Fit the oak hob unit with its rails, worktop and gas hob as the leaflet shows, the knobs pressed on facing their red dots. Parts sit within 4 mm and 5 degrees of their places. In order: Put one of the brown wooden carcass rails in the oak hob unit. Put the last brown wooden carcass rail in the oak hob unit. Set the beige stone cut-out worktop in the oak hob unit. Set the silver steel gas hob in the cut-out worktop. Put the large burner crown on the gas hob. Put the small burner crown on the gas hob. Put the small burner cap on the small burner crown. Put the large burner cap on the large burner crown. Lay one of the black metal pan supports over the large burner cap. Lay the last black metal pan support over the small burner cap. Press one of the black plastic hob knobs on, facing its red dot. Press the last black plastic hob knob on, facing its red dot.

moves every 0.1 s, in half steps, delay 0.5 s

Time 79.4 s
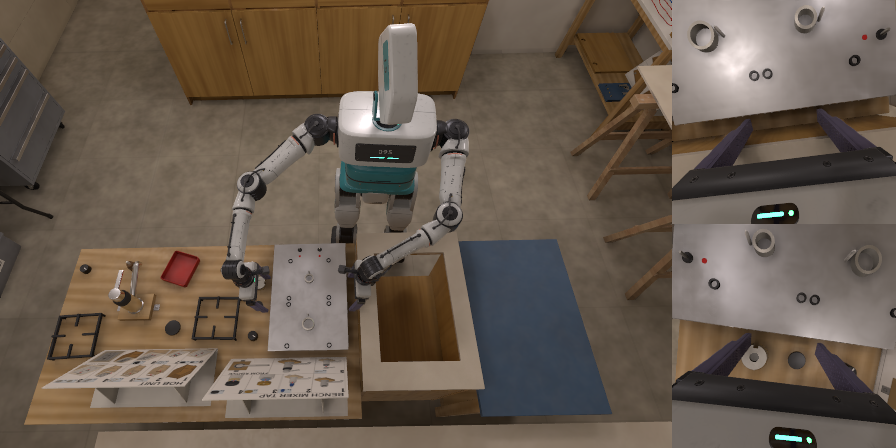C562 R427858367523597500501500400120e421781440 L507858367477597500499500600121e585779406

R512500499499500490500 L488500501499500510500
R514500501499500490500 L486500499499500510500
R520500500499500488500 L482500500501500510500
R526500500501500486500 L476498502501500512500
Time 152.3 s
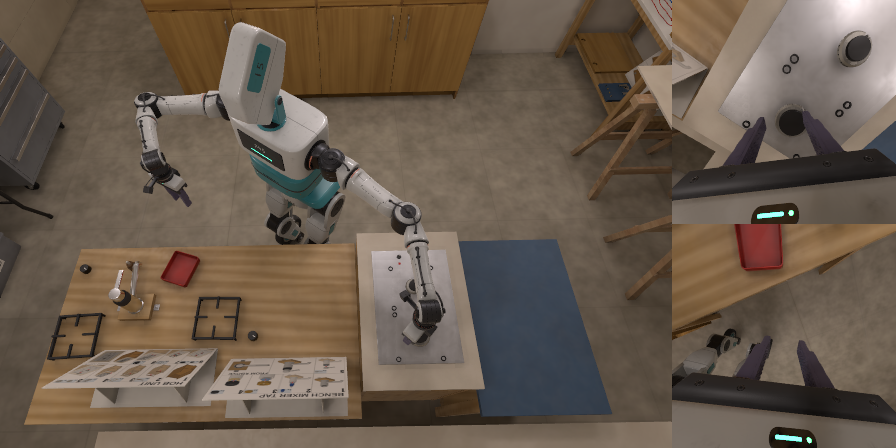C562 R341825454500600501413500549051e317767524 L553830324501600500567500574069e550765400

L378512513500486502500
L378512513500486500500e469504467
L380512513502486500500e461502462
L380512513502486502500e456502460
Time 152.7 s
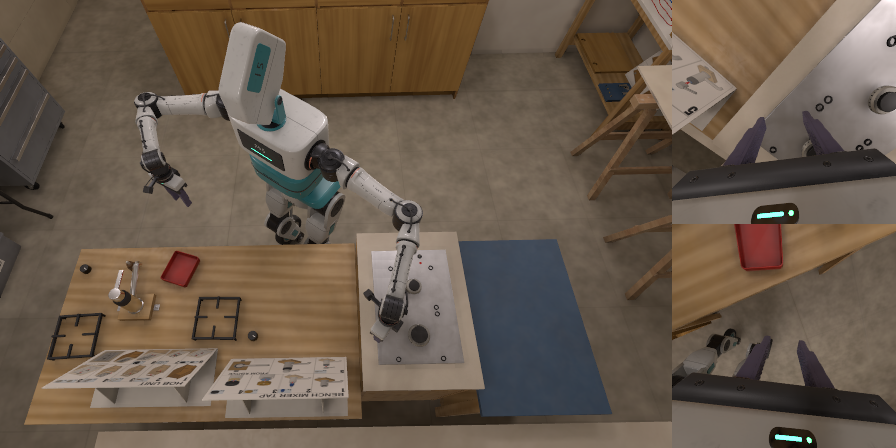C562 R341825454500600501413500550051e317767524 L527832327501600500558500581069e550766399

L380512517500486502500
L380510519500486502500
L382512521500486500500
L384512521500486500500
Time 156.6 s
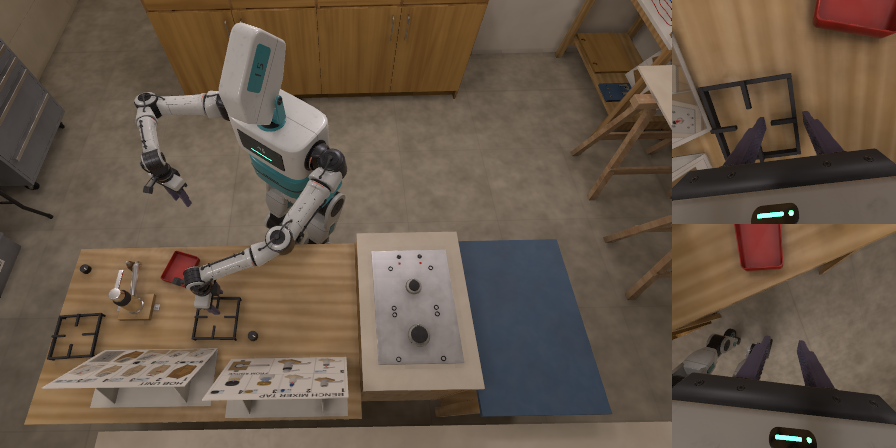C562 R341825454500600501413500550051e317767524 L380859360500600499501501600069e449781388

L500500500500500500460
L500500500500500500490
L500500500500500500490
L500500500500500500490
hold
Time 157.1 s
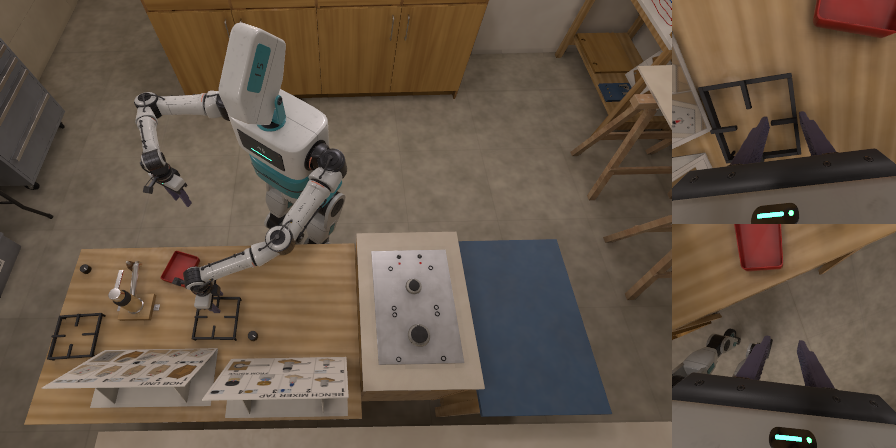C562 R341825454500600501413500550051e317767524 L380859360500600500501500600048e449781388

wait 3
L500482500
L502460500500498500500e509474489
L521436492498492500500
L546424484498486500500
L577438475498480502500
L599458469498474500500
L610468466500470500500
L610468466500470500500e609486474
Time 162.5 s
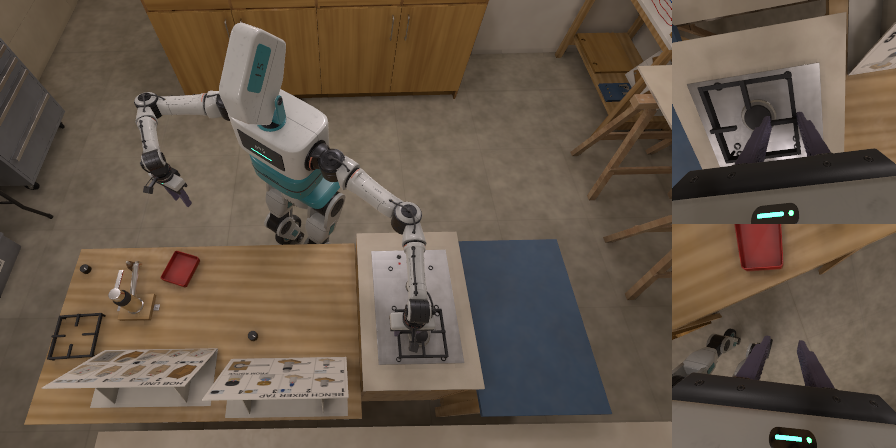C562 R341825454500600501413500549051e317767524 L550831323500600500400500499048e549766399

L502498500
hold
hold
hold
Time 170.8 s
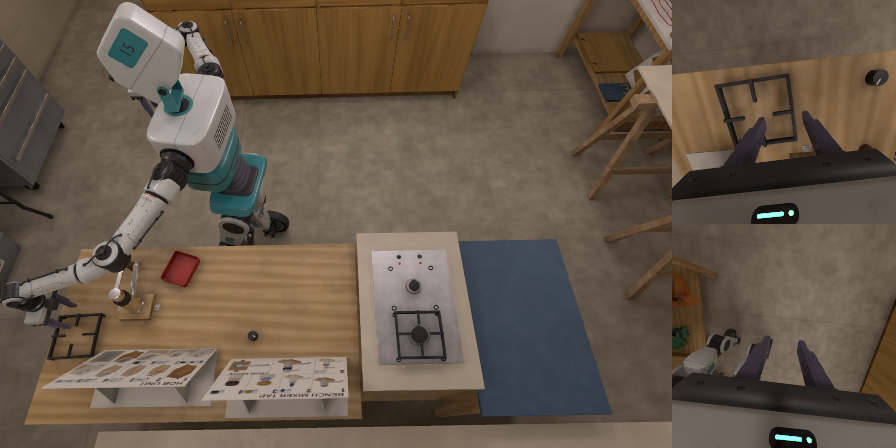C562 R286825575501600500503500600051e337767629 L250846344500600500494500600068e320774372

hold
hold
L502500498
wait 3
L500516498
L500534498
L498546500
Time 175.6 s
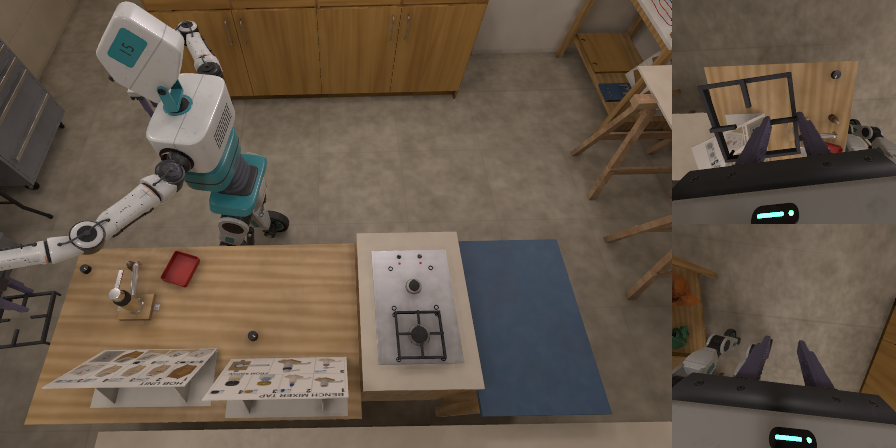C562 R286826576501600500503500600051e337767629 L257785339501600500485500599048e314749377

L498492502496500500500
hold
hold
hold
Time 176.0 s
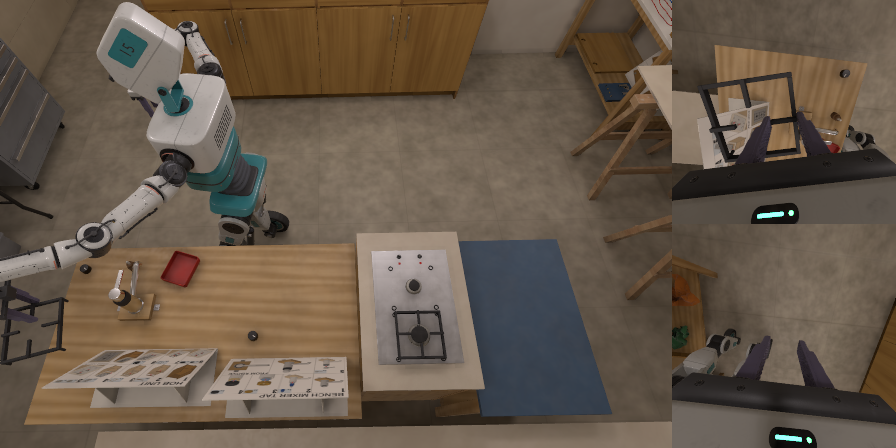C562 R286825575501600500503500600051e337767629 L266784332500600501474499597048e321746373

hold
L500494500496500500500
hold
L502494500
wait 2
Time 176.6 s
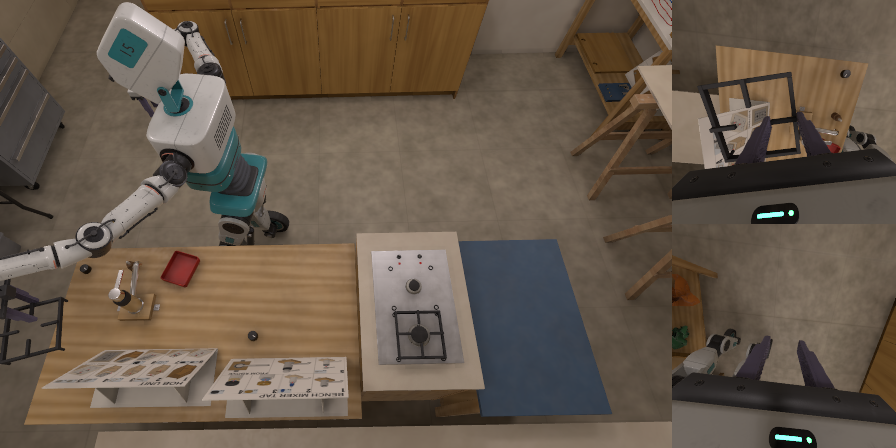C562 R286825575501600500503500600051e337767629 L266783333500600501474499597048e321746373

L500494502
B499500502
B498500507
B496500515
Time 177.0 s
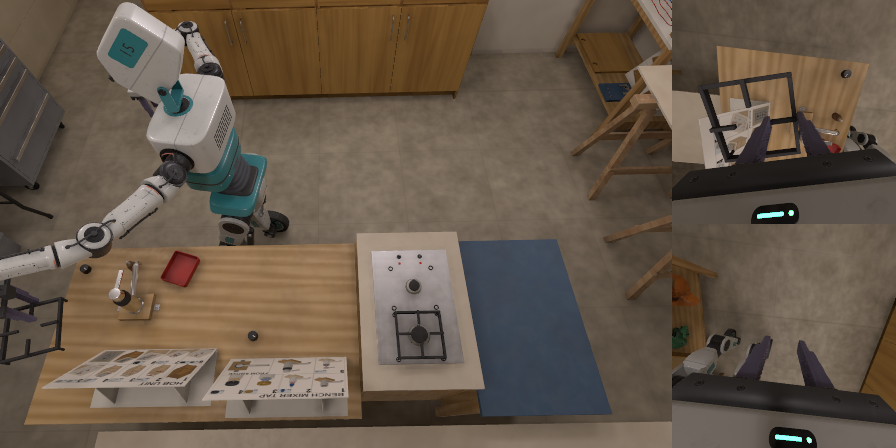C562 R286825575501600500503500600051e337767629 L266783333500600500474500597048e322747373

B494500523
L502494498 B492500530
L504494498 B491500537
R500500500 B490499545
L502496498 B488499551
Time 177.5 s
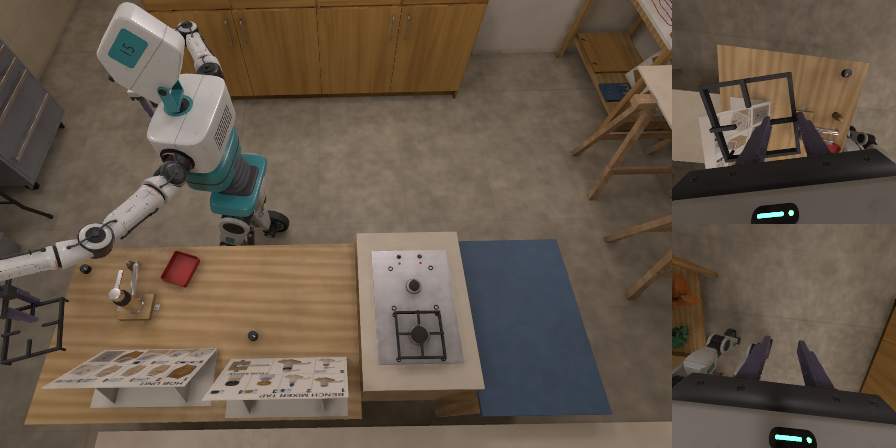C562 R286825575501600500502500600051e337767629 L268783332500600500473500596048e323747373

B486499557
R502500500 B484499562
L504494500 B483499567
R500500500 B483499571
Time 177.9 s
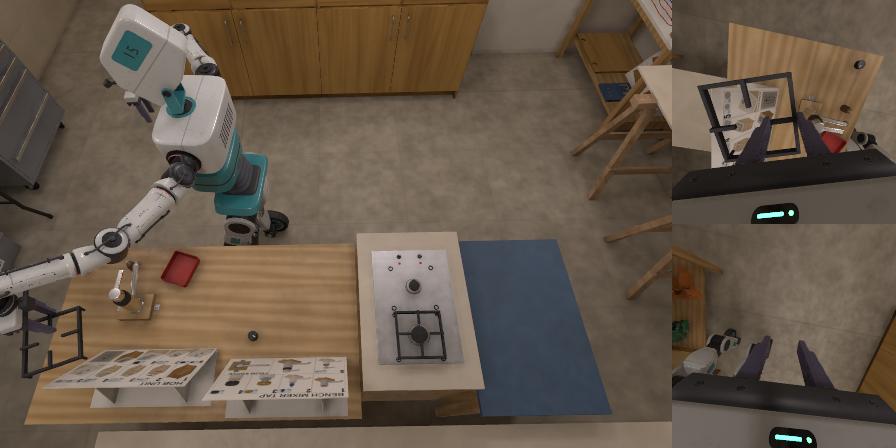C562 R282825564501600500492500600051e325767623 L290783321500600500463500593048e344747367

L502494500498498498500 B482499575
B481499578
B480499581
B480498582
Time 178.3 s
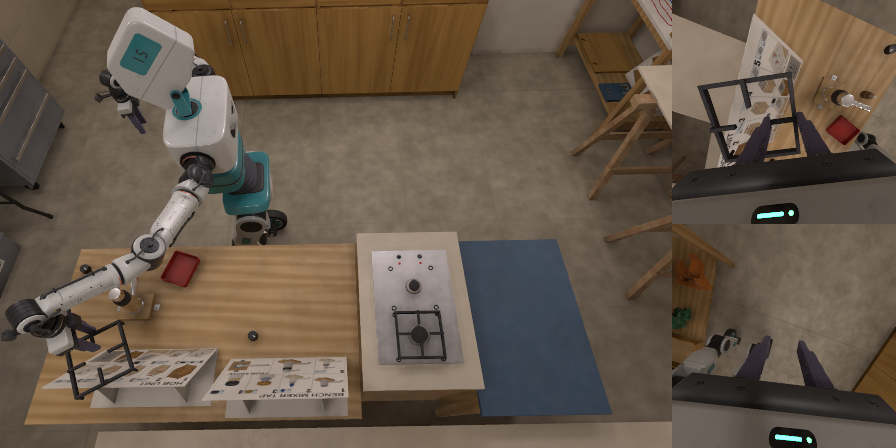C562 R278825546501600500474500597051e309767611 L330783308500600500447500585048e376747363

B480498582
L500494502 B480498582
B480499582
B481499581
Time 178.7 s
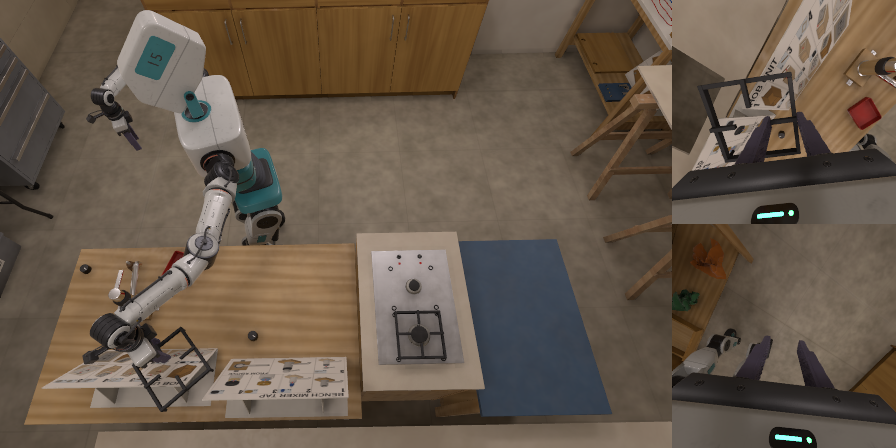C562 R278825521501600501452500588051e293767591 L383783302500600500428500570048e416746366

B481498578
B482498575
B483499571
B484499567
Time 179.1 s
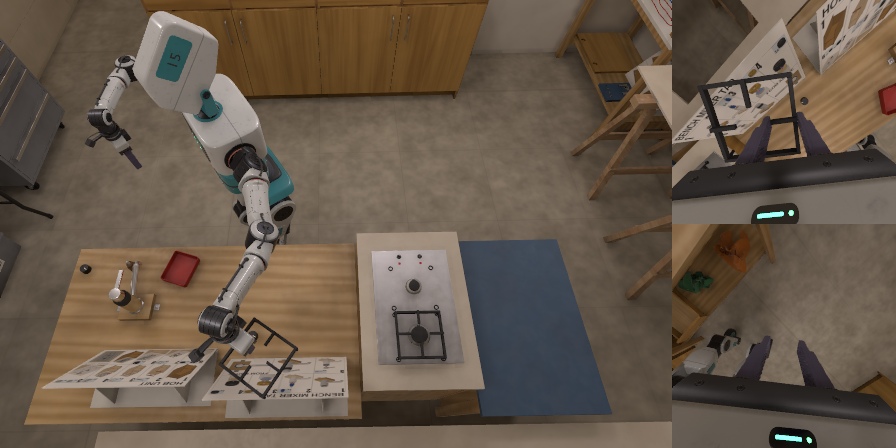C562 R283825499501600501434500575051e284767573 L434783308500600500415500552048e447746376

R500500500 L498496498498502498500 B485499562
B486500557
B487500551
B489499544
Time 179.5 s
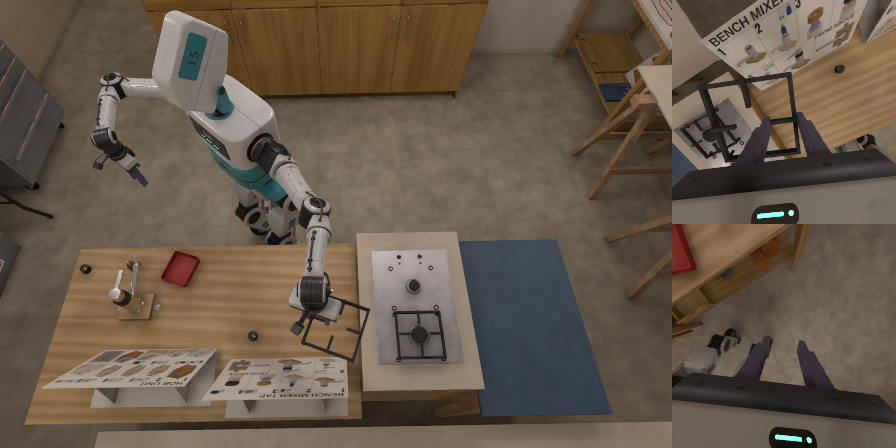C562 R295825474500600501417500555051e276767543 L492783331500600500404500528048e490746402

R498500502 L498494500 B491499537
B493500530
B495500523
L498496498 B496500515
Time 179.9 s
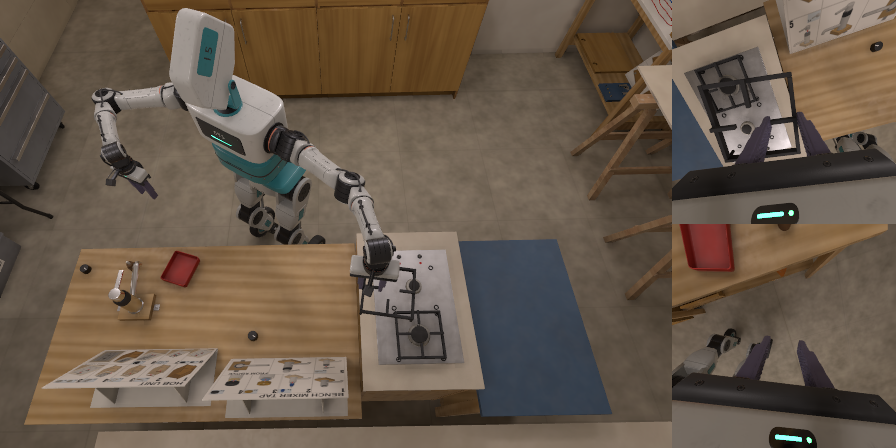C562 R307825461500600501409500541051e276767528 L524783352500600500401500512048e507747418

R498502502 L496496498 B498500507
hold
hold
hold
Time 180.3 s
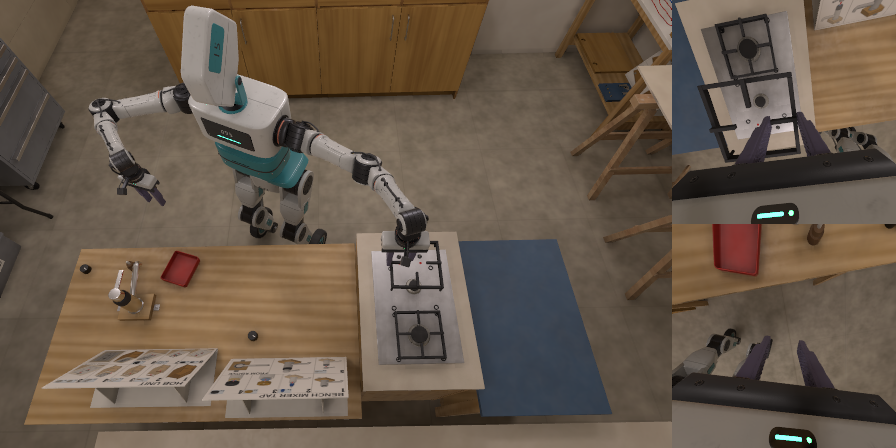C562 R316825452500600501404500529051e277767515 L546783371500600500400500500048e521747436

hold
L500512500
L500532496
L503558490
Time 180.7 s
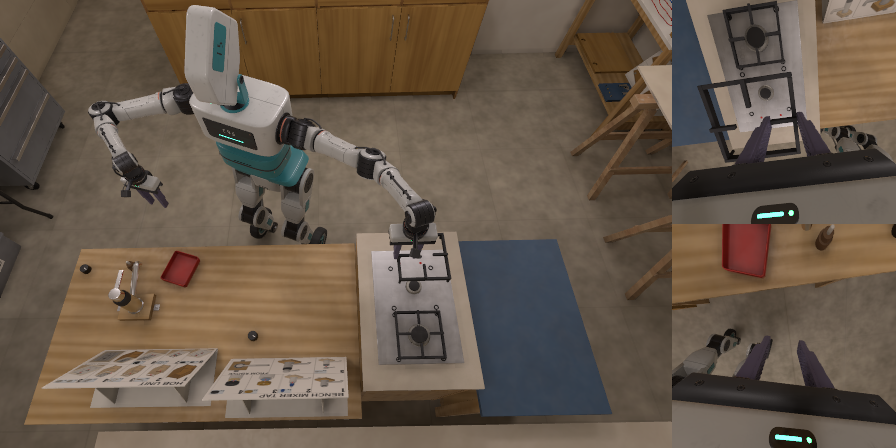C562 R318825451500600501404500527051e277767514 L548783374500600500400500498048e522747437

L503578488
L503590486
L503590486
L503588486
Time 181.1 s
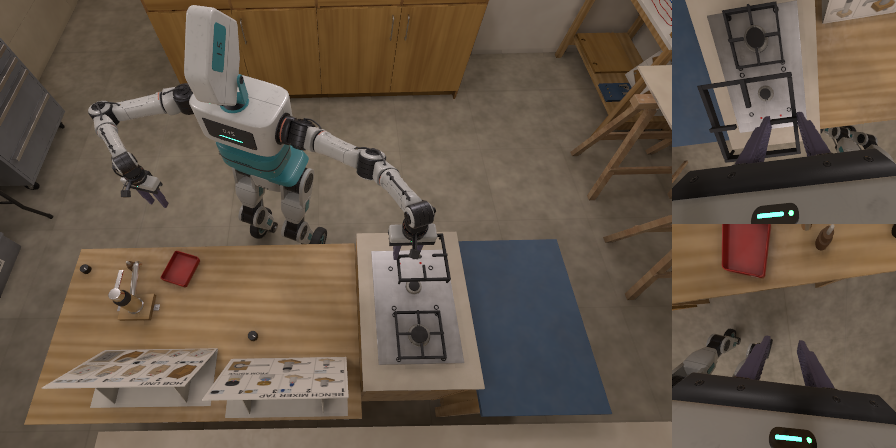C562 R318825451500600501404500527051e277767514 L548784374500600500400500498048e523748438

L503582486
L505562490
L505540494
L500516496
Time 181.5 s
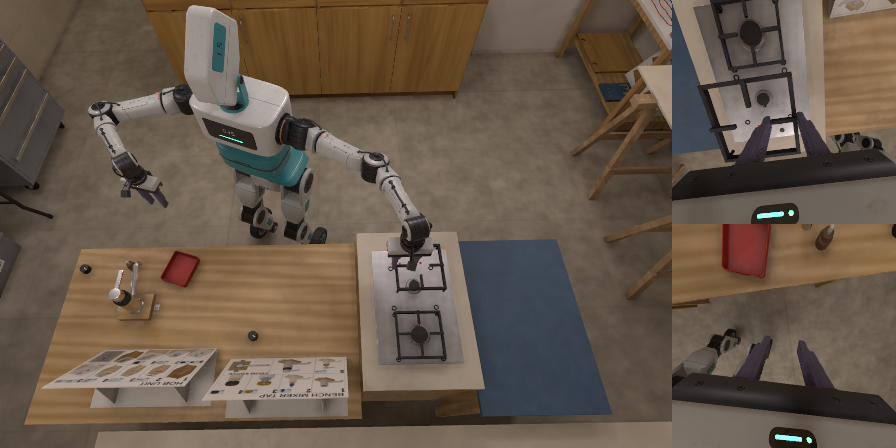C562 R318825451500600501404500527051e277767514 L549804371500600500400500498048e527757440

L500500498
hold
hold
hold
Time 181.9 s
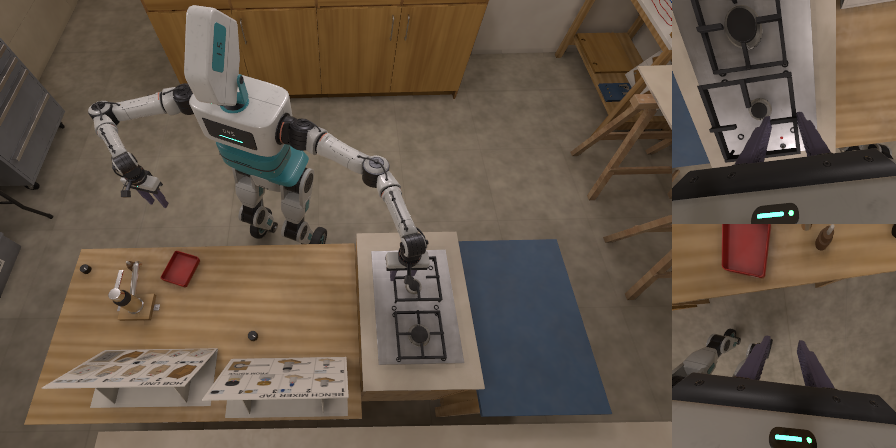C562 R318825451500600501404500527051e277767514 L550821368499600500400499498048e527761440

hold
hold
hold
L500496500
L500496498
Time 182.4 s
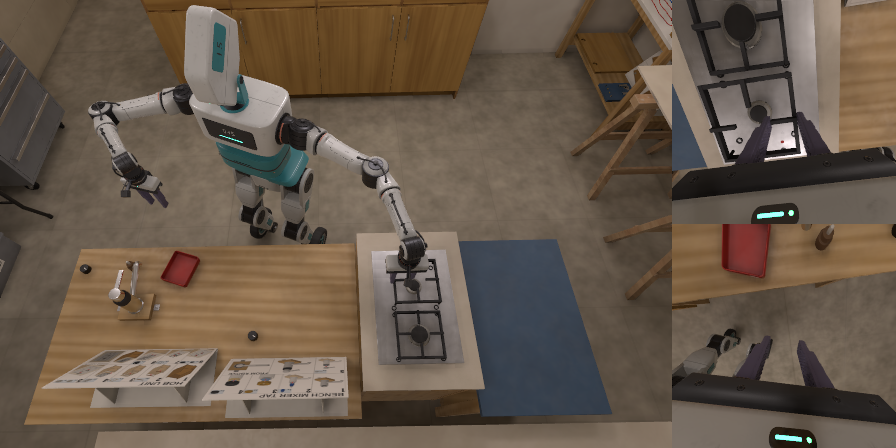C562 R318825451500600501404500527051e277767514 L550823368500600500400500498048e527761440

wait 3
L500504500
L500516500500502496500
L502526500
L502532502
L502530500
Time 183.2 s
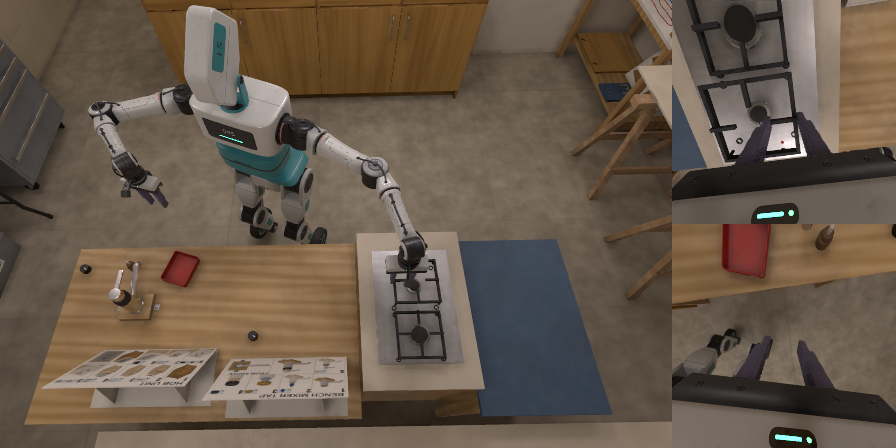C562 R318825451500600501404500527051e277767514 L550823368500600500400500498048e527761439

L500524500
L500516500
L500508500
L500502500
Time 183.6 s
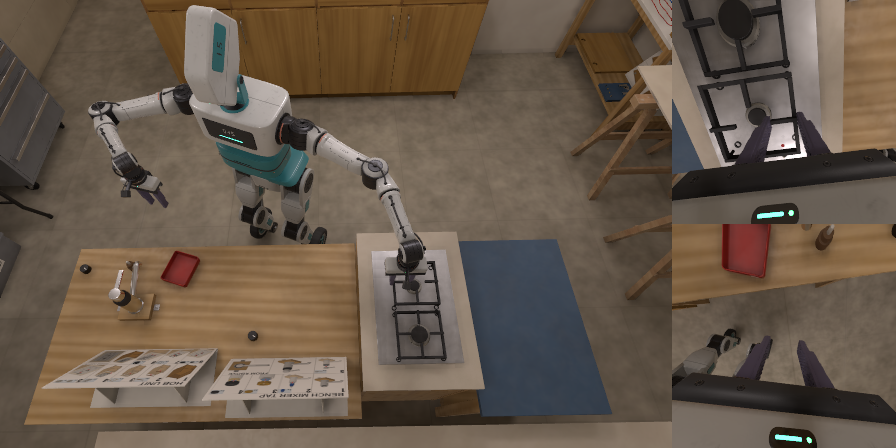C562 R318825451500600501404500527051e277767514 L550829368500600500400500499048e527762440

hold
hold
L500500500500500500513
hold
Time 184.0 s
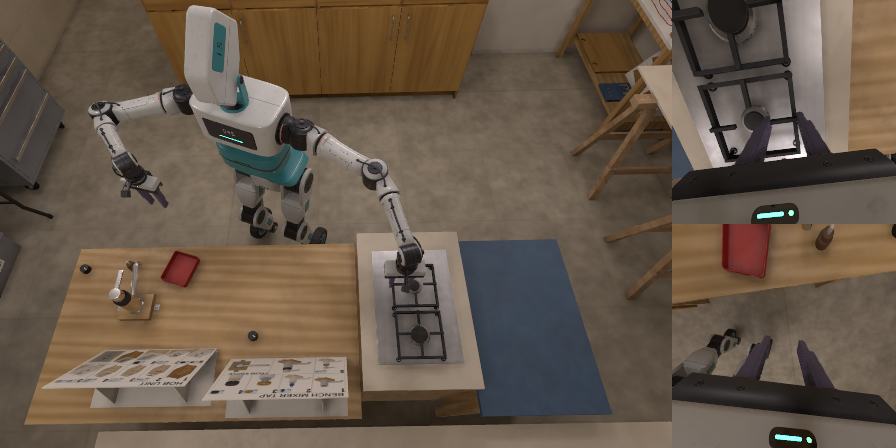C562 R318825451500600501404500527051e277767514 L550834368500600500400500499048e527764440

hold
hold
hold
hold
L502490500
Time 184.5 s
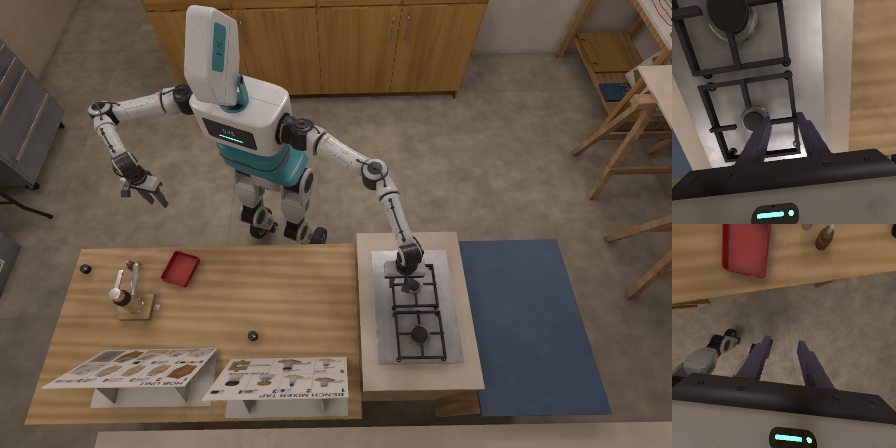C562 R318825451500600501404500527051e277767514 L550834368500600500400500499048e527764439

L502474500
L484462499500500500492
L454462494500498500500e503486508
L425474489500496500500e503488506
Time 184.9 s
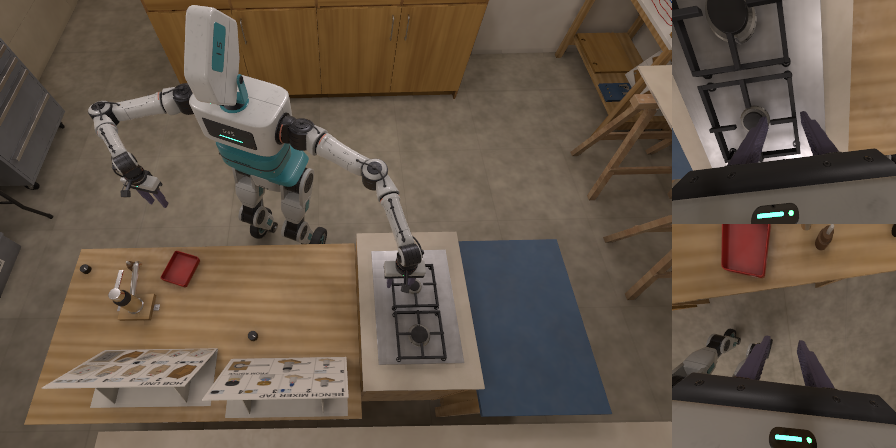C562 R317825451500600501404500527051e277767514 L550834368500600500400500499061e527764439

L401494489500494500500e502494502
L389508488500492502500
L385510485500492502500
L385512485502494502500
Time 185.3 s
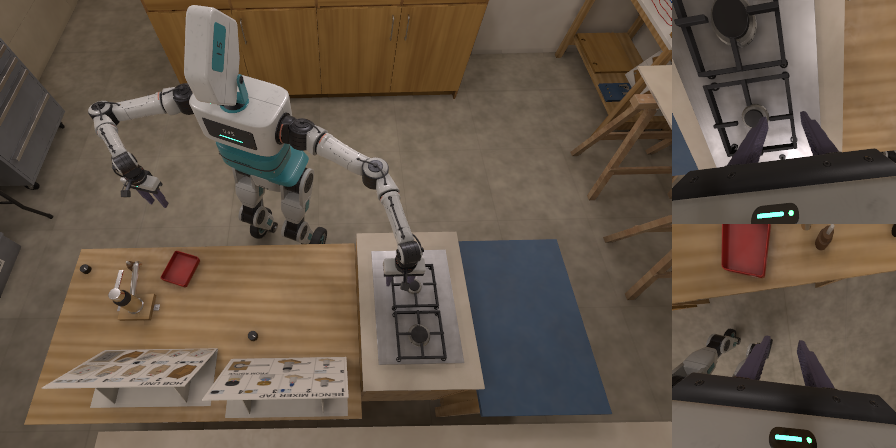C562 R318825451500600501404500527051e277767514 L547828367500600500400500498061e527763440

L385512485502494502500
L385510485500494502500
L385510485500494502500
L385510485500494502500
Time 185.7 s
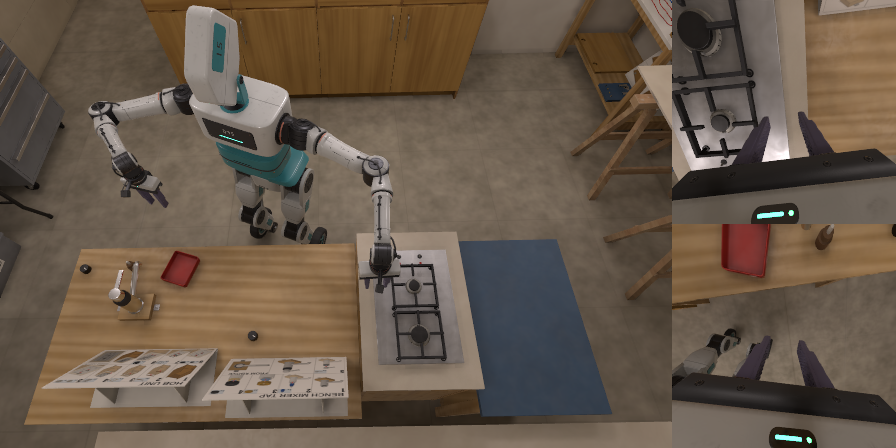C562 R318825451500600501404500527051e277767514 L525827365501600499400501493053e528761441

L385510485500494502500e454488456
L387510485500492500500e448488455
L387510483500492500500e442490456
L387512485500494502500
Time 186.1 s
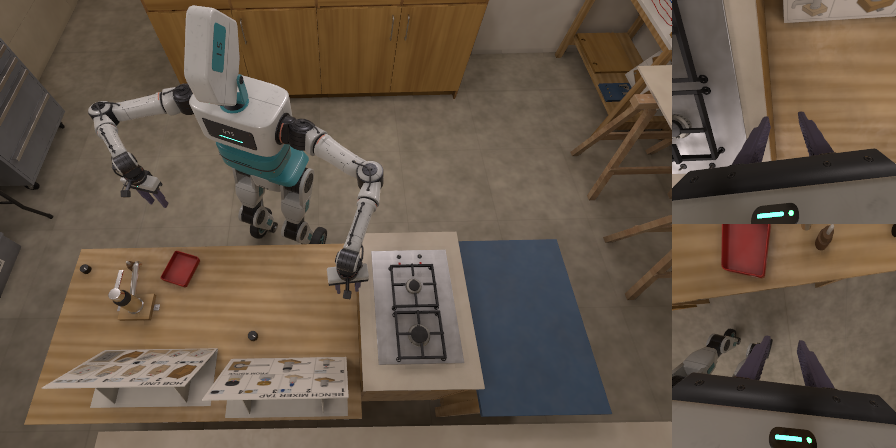C562 R318825451500600501404500527051e277767514 L497830361501600500401501488053e521760432

L387510483500494502500
L387510485500494502500
L385510485498494500500
L387510483498494500500e415500468
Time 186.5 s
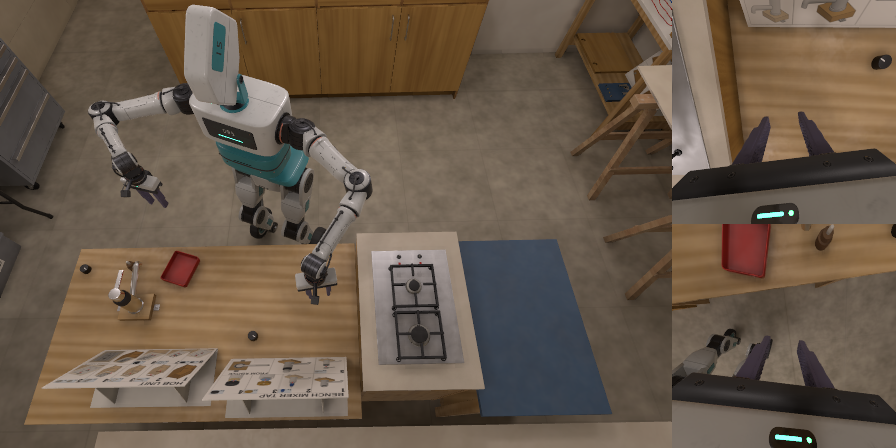C562 R318825451500600501404500527051e277767514 L472832358501600500402501482053e509757422

L389510484500494502500e410500474
L405508487500494502500
L428508491498496500500
L456504494498498500500
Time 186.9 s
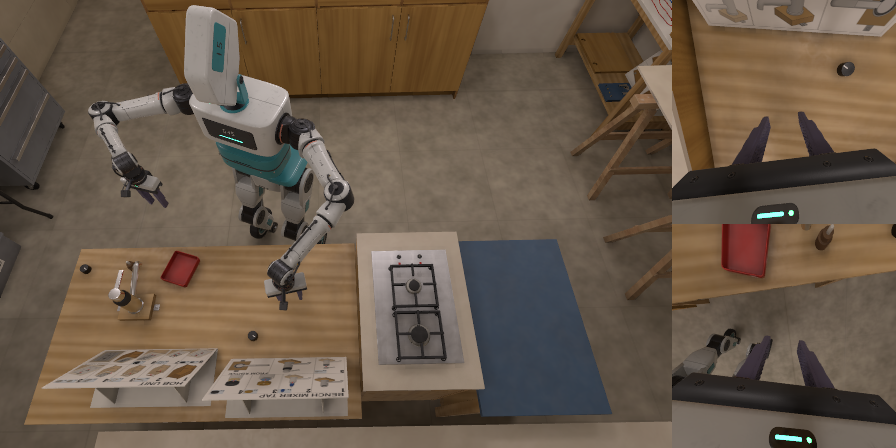C562 R318825451500600501404500527051e277767514 L447835355501600500403501478053e492758413

L482500496
hold
hold
hold
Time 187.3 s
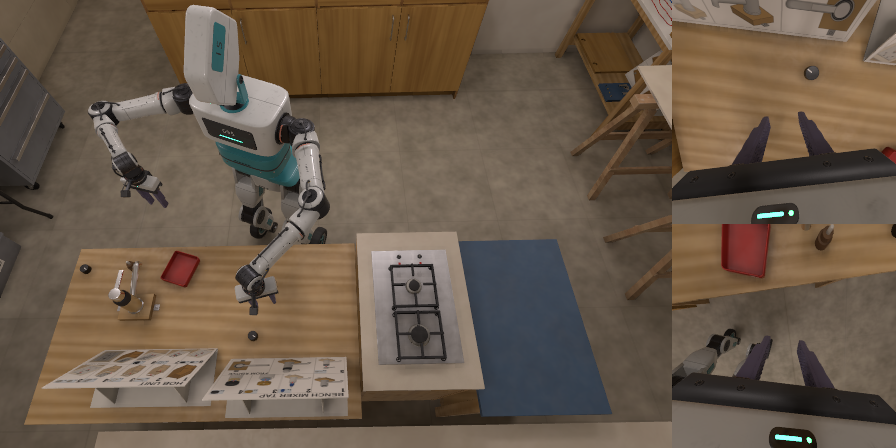C562 R317826451500600501404500527051e277767514 L426837352501600500404501474053e474759409

L500500500 B501500500
B510500500
B525500500
B539500500
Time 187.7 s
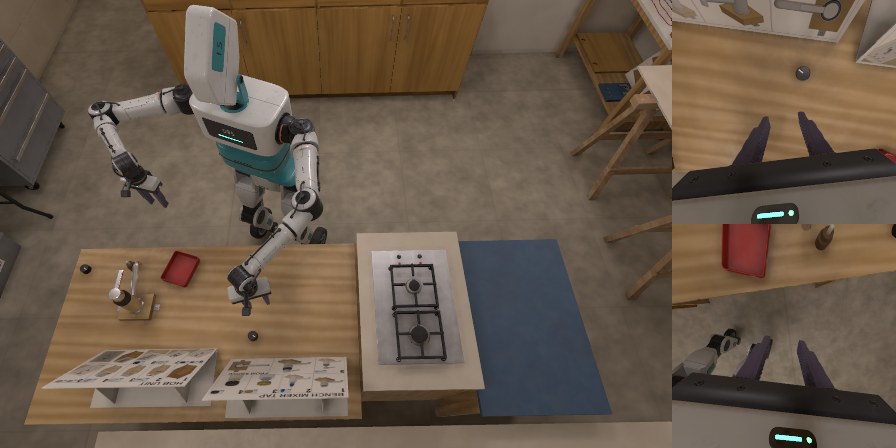C562 R318825451500600501404500527051e277767514 L424837352500600500404500473053e472759408

B547500500
B545500501
B534500501
B517500500
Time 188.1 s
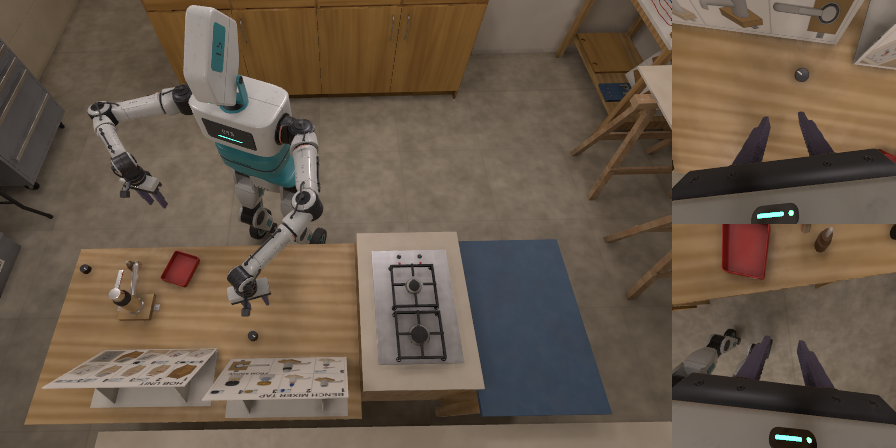C562 R317825449500600500404500527051e277767513 L423836350500600499404500473053e472759407

hold
hold
hold
hold
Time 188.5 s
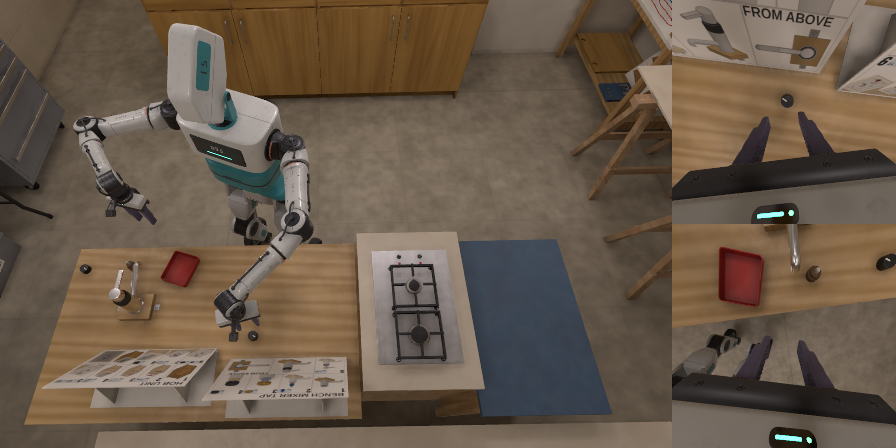C562 R309826431500600501404500527051e270767495 L416837331500600500404500473053e465759390

hold
hold
L500514500
L500532500
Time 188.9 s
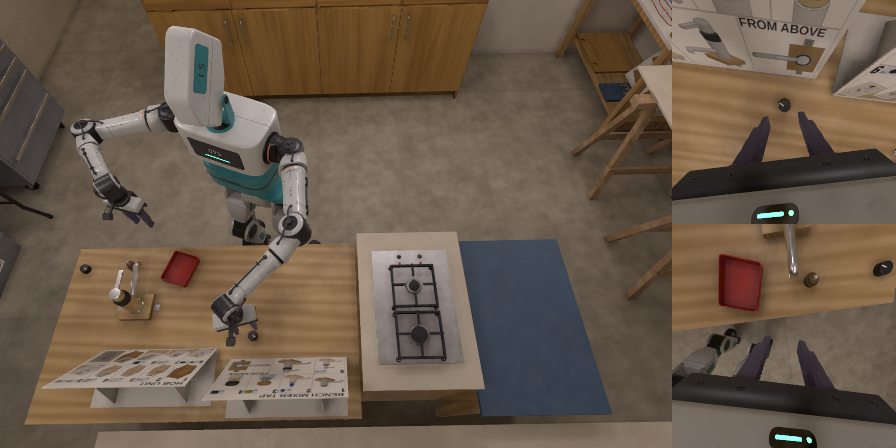C562 R308825429500600501404500527051e268767491 L415837330500600500404500473053e463759386

L500550500
L500558498
L500554500
L500540500
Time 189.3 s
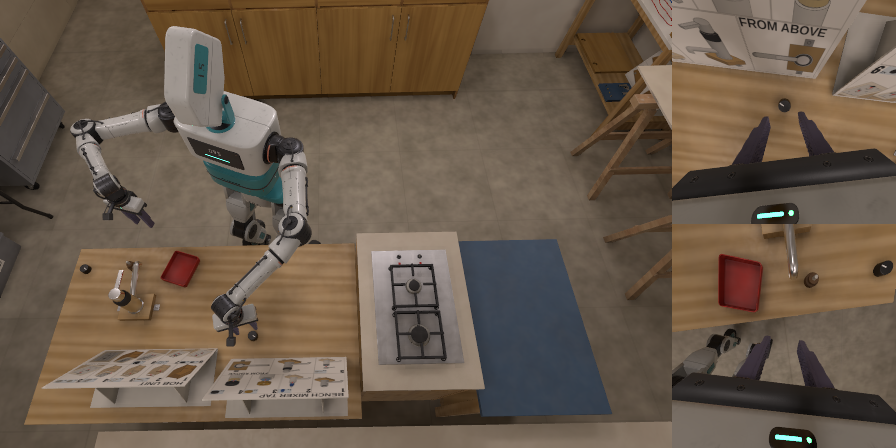C562 R308825429500600501404500527051e268767491 L415838330500600500404500473053e463760386

L500520500
hold
hold
hold
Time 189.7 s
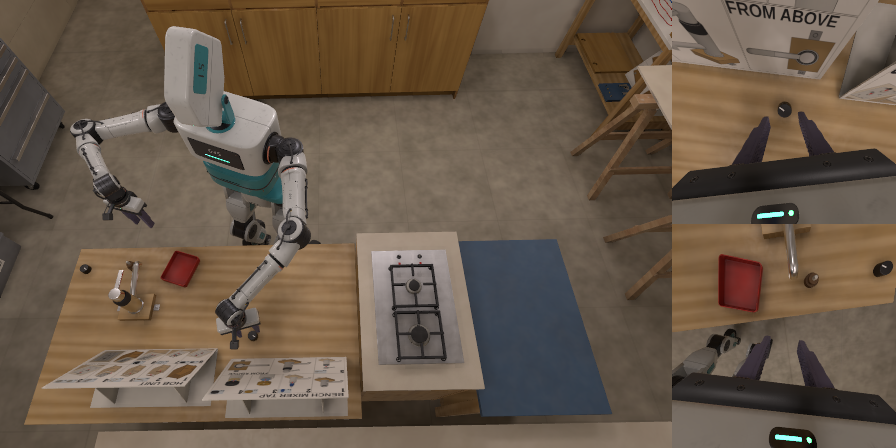C562 R308825429500600501404500527051e268767491 L415849330500600500404500473053e462766386

hold
hold
hold
hold
